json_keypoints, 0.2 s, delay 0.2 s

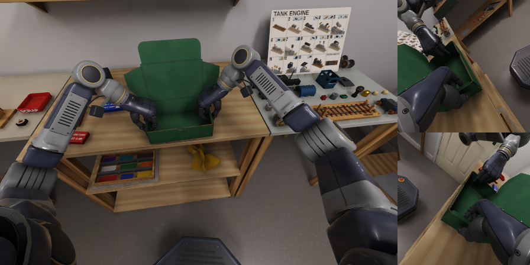R 552 -6 868, 0 -4 -100, -23 97 -3, 4, tips 17 35 124, 17 57 123, 6 52 70, -11 43 56, -22 42 51. L 487 208 869, -1 3 -100, -21 98 3, 0, tips 17 -37 123, 16 -57 124, 6 -46 62, -10 -43 56, -22 -42 51. Base. Camera 111 6 1312, 64 4 -77, 6 -100 0
{"right": {"points": [552.2, -1.3, 987.8, 554.5, -17.3, 868.3, 548.9, 6.0, 867.4], "thumb": [17.2, 35.4, 123.5], "index": [16.8, 57.3, 122.6], "middle": [5.7, 51.6, 70.5], "ring": [-10.6, 43.1, 55.8], "little": [-22.1, 42.2, 51.0]}, "left": {"points": [487.7, 204.7, 989.3, 484.7, 218.2, 869.7, 488.9, 198.6, 869.1], "thumb": [17.3, -37.2, 123.2], "index": [16.1, -56.6, 123.9], "middle": [6.3, -46.0, 62.1], "ring": [-10.1, -43.3, 56.1], "little": [-21.8, -42.1, 50.8]}, "base": [0.0, 0.0, 0.000]}

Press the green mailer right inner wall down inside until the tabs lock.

{"right": {"points": [573.0, -13.8, 984.6, 572.1, -13.4, 864.2, 568.2, 6.2, 865.9], "thumb": [17.0, 47.9, 119.9], "index": [17.5, 54.7, 121.8], "middle": [5.8, 49.0, 67.7], "ring": [-10.8, 43.3, 55.3], "little": [-21.4, 41.7, 51.2]}, "left": {"points": [509.1, 226.0, 985.0, 509.2, 225.8, 864.6, 513.2, 206.2, 866.3], "thumb": [20.1, -50.8, 118.1], "index": [17.2, -50.0, 121.4], "middle": [6.3, -44.8, 62.2], "ring": [-10.6, -42.6, 56.6], "little": [-21.4, -42.1, 50.7]}, "base": [-0.1, 0.0, 0.000]}
